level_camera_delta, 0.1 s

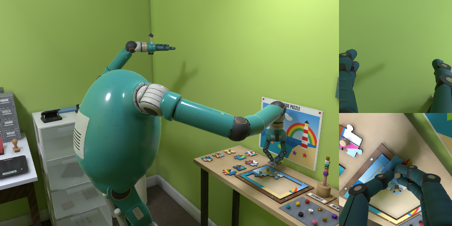R 465 589 1204, 1 100 -3, 98 -2 -21, 2, tips 0 -11 145, 12 8 146, -12 9 146. L -2 117 1794, 96 7 25, 26 -2 -97, 126, tips 0 75 145, 12 -74 147, -12 -74 147. Base. Camera 650, -1 28 96, 100 3 0

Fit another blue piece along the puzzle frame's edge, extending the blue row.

R502500481500536500498t500501499i500499500m500499500 L500500500 B500500500
